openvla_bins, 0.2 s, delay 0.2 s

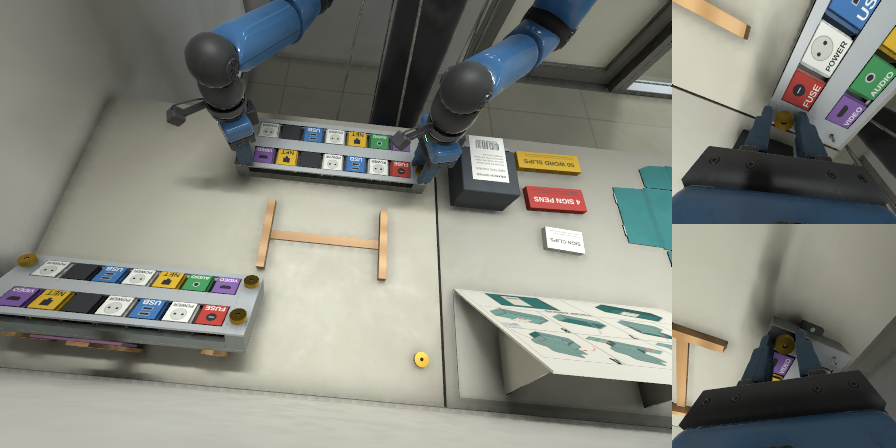R -198 -153 697, -6 40 91, -49 -81 33, 32. L 184 -116 705, -6 40 91, -17 -90 39, 34. Base. Camera 644, 6 -40 -91

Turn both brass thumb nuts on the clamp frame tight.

128 128 128 128 128 128 36 128 128 128 128 128 128 36 128 128 128
